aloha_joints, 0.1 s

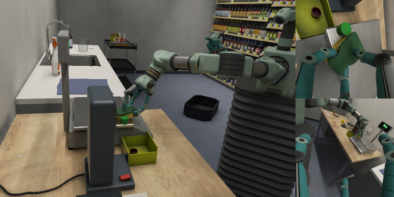R joints 53 34 -11 108 -88 104 -148, 408 -111 330, -19 96 -19, 98 18 -7, 142, tips 0 -82 147, 71 41 147, -71 41 147. L joints 117 69 -125 85 -145 90 59, 528 650 143, 27 55 -79, 34 71 62, 38, tips 0 27 147, 24 -14 146, -23 -13 146. Torso joints 369. Camera 64 1412 513, 42 -84 -34, -88 -48 8
[2.040, 1.205, -2.174, 1.488, -2.526, 1.565, 1.028, 0.27, 0.000, 0.027, 0.147, 0.024, -0.014, 0.146, -0.023, -0.013, 0.146, 0.923, 0.587, -0.184, 1.894, -1.536, 1.819, -2.582, 1.00, 0.000, -0.082, 0.147, 0.071, 0.041, 0.147, -0.071, 0.041, 0.147, 0.369]

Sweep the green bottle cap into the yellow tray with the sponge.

[2.074, 1.260, -2.187, 1.535, -2.560, 1.594, 1.004, 0.16, 0.000, 0.027, 0.146, 0.015, -0.013, 0.144, -0.015, -0.012, 0.144, 0.923, 0.587, -0.185, 1.893, -1.537, 1.819, -2.582, 1.00, 0.000, -0.082, 0.147, 0.071, 0.041, 0.147, -0.071, 0.041, 0.147, 0.369]
